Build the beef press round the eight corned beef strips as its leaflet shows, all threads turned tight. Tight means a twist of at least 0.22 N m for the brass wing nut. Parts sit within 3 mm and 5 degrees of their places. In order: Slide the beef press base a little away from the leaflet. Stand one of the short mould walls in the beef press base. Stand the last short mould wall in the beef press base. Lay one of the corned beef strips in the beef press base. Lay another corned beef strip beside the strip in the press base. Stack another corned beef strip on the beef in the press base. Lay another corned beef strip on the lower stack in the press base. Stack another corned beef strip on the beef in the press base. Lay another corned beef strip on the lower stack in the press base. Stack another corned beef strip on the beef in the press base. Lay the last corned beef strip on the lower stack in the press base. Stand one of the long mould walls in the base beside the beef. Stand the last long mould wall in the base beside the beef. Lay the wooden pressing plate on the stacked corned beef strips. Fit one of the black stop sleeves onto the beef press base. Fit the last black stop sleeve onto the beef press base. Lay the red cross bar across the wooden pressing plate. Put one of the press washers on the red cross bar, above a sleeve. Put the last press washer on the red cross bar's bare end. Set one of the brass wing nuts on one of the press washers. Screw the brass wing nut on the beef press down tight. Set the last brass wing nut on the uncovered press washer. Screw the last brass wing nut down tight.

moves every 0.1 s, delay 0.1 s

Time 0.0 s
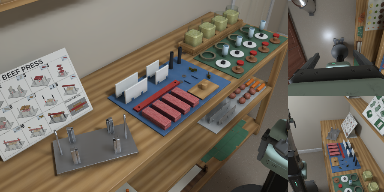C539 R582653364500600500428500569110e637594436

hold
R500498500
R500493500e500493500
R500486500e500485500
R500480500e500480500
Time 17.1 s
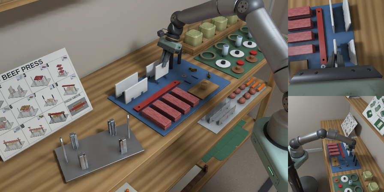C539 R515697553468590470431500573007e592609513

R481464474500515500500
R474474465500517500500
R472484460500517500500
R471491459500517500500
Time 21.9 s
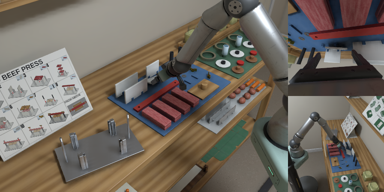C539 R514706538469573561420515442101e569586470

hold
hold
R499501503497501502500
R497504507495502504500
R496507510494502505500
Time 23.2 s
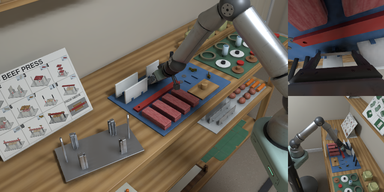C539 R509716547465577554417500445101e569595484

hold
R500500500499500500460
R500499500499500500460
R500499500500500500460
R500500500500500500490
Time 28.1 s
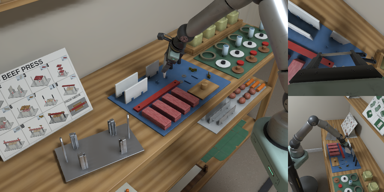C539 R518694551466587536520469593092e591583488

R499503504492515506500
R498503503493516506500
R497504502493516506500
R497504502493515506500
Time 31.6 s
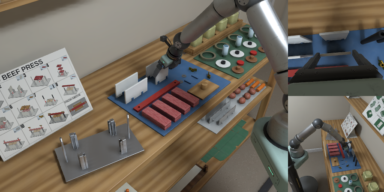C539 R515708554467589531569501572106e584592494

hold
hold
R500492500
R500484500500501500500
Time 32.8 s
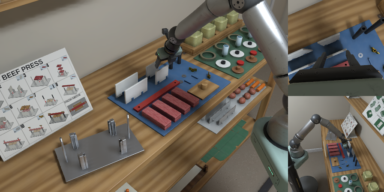C539 R516698554480589540590501544051e575587480

R502496501500519499500e483505486
R501496500500518500500
R501496500500518500500
R501496500500518500500
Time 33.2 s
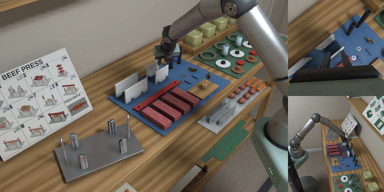C539 R517696555492589544599501517033e568589474

R500496500500518499500
R501497500500518499500
R500497500500518500500
R499497500500518500500
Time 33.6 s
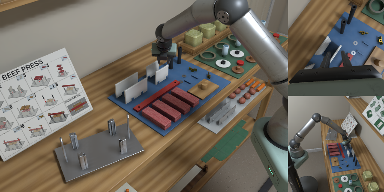C539 R517694555505590544599500489033e562592470

R498498500500518500500
R498500499500518500500
R498500499500518500500
R498500499500518500500
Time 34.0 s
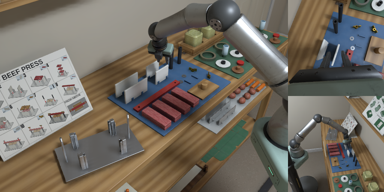C539 R517694554517590541592500462033e556597468

R498501499500518500500
R497501499500517500500
R498501499500514500500
R499501500500510500500
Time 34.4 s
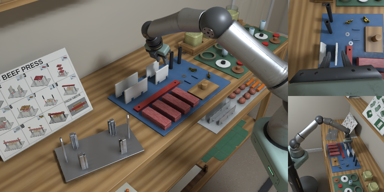C539 R516694554527590535578500438033e552604469

R499500500500505500500
hold
hold
R500500500500500500500
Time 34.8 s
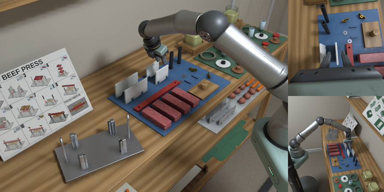C539 R515694554530590532572500431033e550607470

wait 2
R501507500
R501516499499500500500
R500523500
R500526500
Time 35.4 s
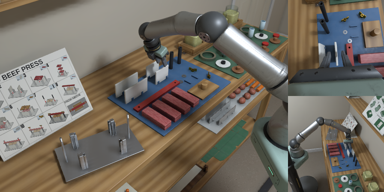C539 R515697553531590532572500431033e550608471

R501522500
R500513500
R500506500
hold
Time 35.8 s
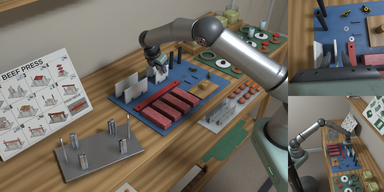C539 R515706554531590531572500431033e547612472

hold
R500500500500500500466
hold
hold
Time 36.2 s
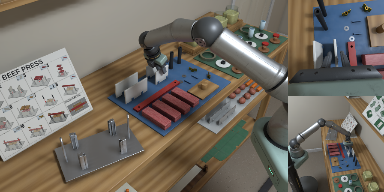C539 R515707554531590531572500431012e547613472

hold
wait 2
R500492500
R500482500
R498468497500497500500
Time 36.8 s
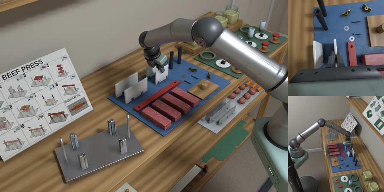C539 R515706554531590531572500431007e548612472

R495460492500494500500
R486461480500491500500
R478468469500489500500
R472477461500488499500
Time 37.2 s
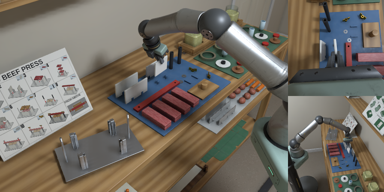C539 R513690549527590534578500437007e551603466

R471485458500488499500
R469490456500488500500e502488477
R469493455500488500500
R469495455500487500500
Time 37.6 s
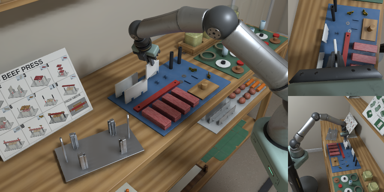C539 R500683531521590539588500453007e553596455

R469498455500487500500
R469498455499488500500
R469499455499488500500
R469500455500487500500
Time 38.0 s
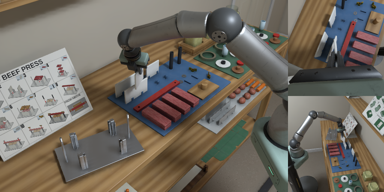C539 R487681511513590542596499470007e552595445

R469499455500487501500
R469499455500488501500
R469499455500488500500
R469500455500487500500
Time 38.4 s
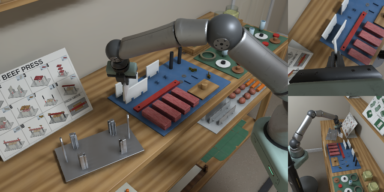C539 R473681491505590543599500489007e550596437

R469499455500487500500
R469499455500488500500
R469500455500488500500
R469499454500487500500
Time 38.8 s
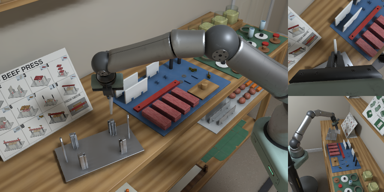C539 R460680470497590543600500508007e547601430

R468499454500487501500
R469499455500488501500
R469500454499488500500
R469500454500487500500
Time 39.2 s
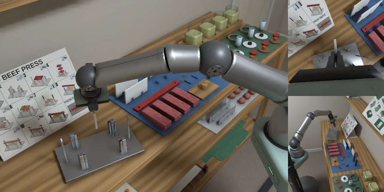C539 R446680450488590542596500527007e542610423

R470502456500488500500
R477507466500490501500
R484512478500492501500
R492508490
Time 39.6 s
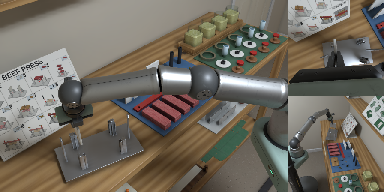C539 R434681431481590539590500544007e535627419

hold
hold
hold
R500500500
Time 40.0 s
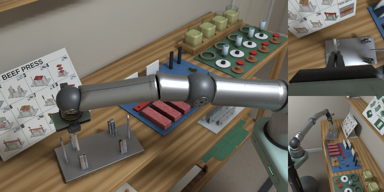C539 R432683429479590539588500547007e534631419

hold
R500501500
R500505500
R501509501501499500500
R501512501
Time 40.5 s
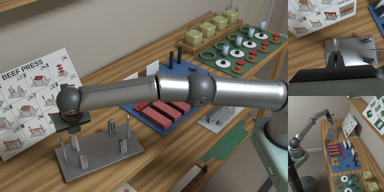C539 R432685429479590539588500547007e534631419

R500511500
R500507500
R500503500
hold
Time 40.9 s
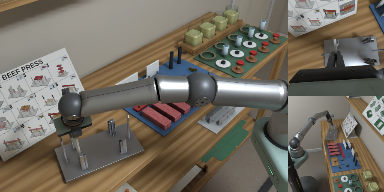C539 R433689429479590539588500547007e534630418

hold
R500509500
R500520500
R500531500
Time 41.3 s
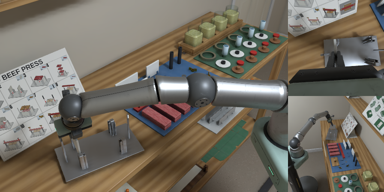C539 R433692429479590539588500547007e534631418

R500534500
R499528500
R500518500
R500508500
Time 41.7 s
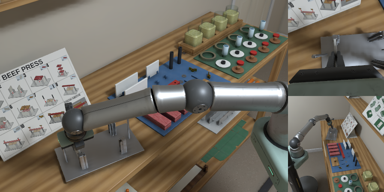C539 R432704429479590539588500547007e533636417

hold
hold
R500502500500500500513
hold
hold
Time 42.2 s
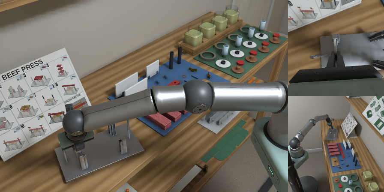C539 R433705429479590539588500548018e533636417

hold
hold
hold
R500492500
R501483501500501500514
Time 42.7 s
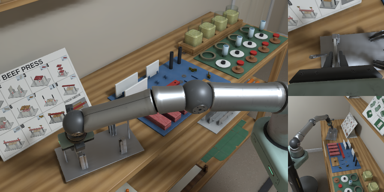C539 R433705429479590539588500548020e533636417

R505473508499504499500
R510470518498507499500
R518477532497510499500
R524487543496512498500
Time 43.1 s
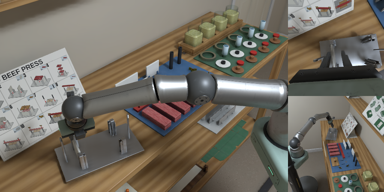C539 R435694435483591538591500541034e534629419

R526495548495512498500
R527500547495512498500
R527501547496512499500
R526501547496513499500e508482527
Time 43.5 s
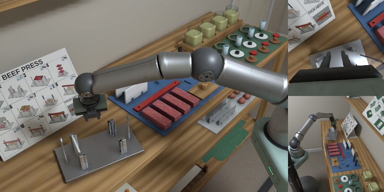C539 R447692455492594534597500523034e538615428

R526501548496513499500
R526502547495512499500
R526501546495512500500
R526501547495512500500
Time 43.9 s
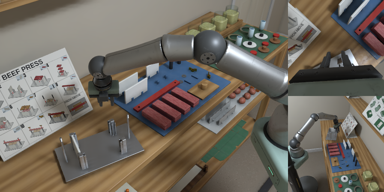C539 R458693476499596529600500504034e542608439

R526501547496512500500
R526502547496513500500
R526501547495513500500
R525501547495512500500
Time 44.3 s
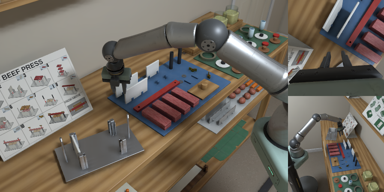C539 R469693497503597522599500485034e545605450

R525501547496512501500
R525501547496512502500
R525501547496512502500
R525502547496513501500
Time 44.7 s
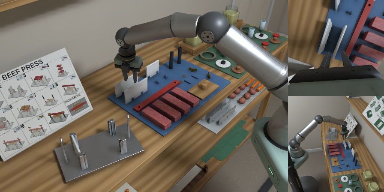C539 R480694518505599514594500467034e549605463

R525502547496513501500
R525501548496512502500
R525501547496512502500
R524501546496512503500
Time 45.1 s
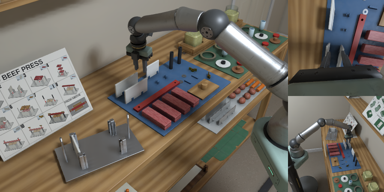C539 R491694539505600507586499449034e552608477

R524502547497512503500
R524501546497512503500
R520501538497510502500
R514501528498507502500
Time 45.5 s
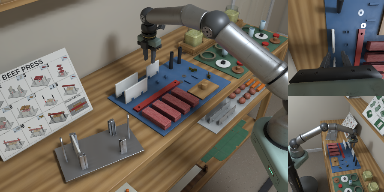C539 R501695560502600501576499435034e557615491

R507501514499504501500
hold
hold
R500507500501500500500
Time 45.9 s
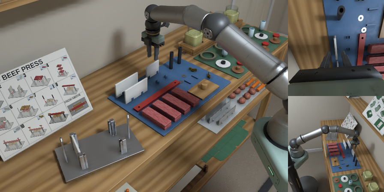C539 R504695565500600499572499431034e560620496

R500516501
R499523500501500500500
R499526500
R500520500
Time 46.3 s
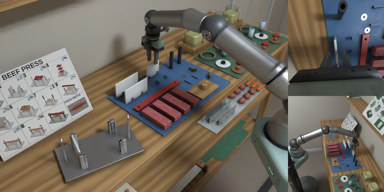C539 R504703565500600501572500431034e559622496

R500513500
R500506500
hold
hold
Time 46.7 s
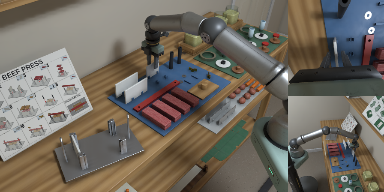C539 R504708565500600501572500431034e558624497

R500500500500500500466
R500500500
hold
hold
hold
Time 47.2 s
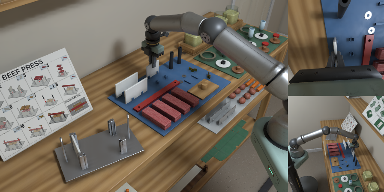C539 R504708565500600501572500431007e558624497

hold
R500492500
R500482499
R499469497500497500500
R497461492500494500500
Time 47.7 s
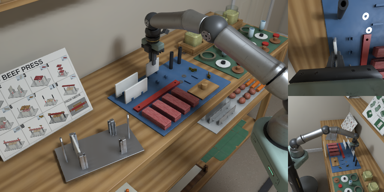C539 R504702565500600501573500431007e558622496

R493461479500491500500
R490467465500488500500
R487475456500486500500
R485481453500486499500
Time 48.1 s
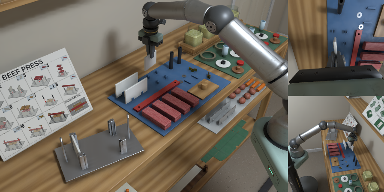C539 R500687554500600501582501443007e560610489

R484486451500487499500
R484489450499487500500e503478475
R485489450499486500500e504480477
R485489451500486500500e502482476
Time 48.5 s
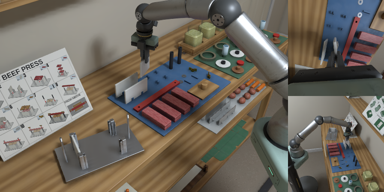C539 R494681532500600501592501462007e560598477

R484490450500487500500e501485476
R484490450500487499500e501488477
R484489450500486499500
R484489450500486500500
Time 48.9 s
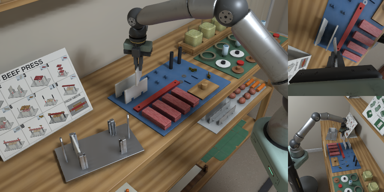C539 R487676510500600501598500482007e561591466

R485490451500487500500
R484490450499487500500
R484489450499487500500
R484489451500487500500
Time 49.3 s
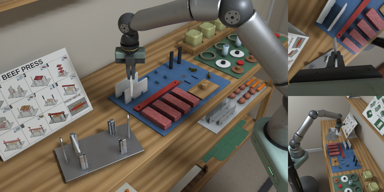C539 R480672487500600501600500503007e562587457

R484490450500486500500
R484492450500486500500
R484498451500487500500
R485507452500487500500
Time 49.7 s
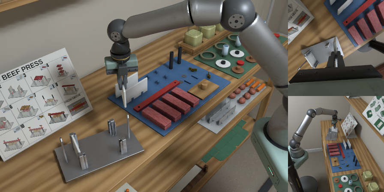C539 R474668465500600501597500523007e560587448

R487523460500486500500
R490535469500487500500
R495535482500489500500
R498528493500492500500
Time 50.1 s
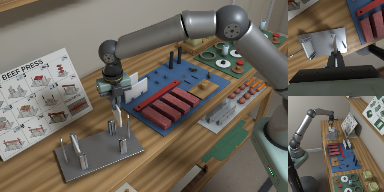C539 R469679449500600501591499542007e555591442

R500515498
R500506500
hold
hold
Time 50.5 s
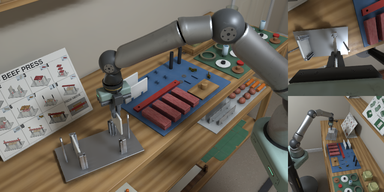C539 R469685448500600501588500547007e553593442

R500504501499499500500
R500508501
R500511501
R500510500
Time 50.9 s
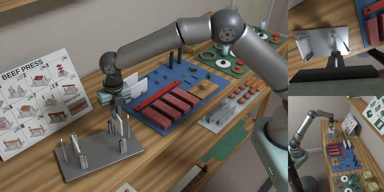C539 R469687448500600500588500548007e553594443

R500506500
hold
hold
hold
R500509500
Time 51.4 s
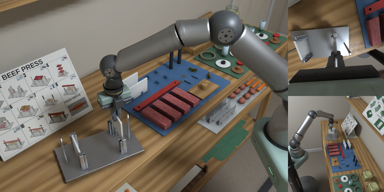C539 R469689448500600500588500548007e552595443

R500520500
R499530500
R500534500
R500528500
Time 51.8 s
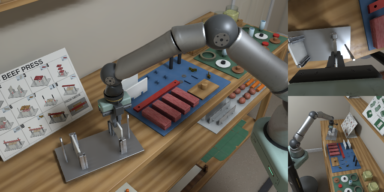C539 R469699449500600500588500547007e549598443

R500518500
R500508500
hold
hold
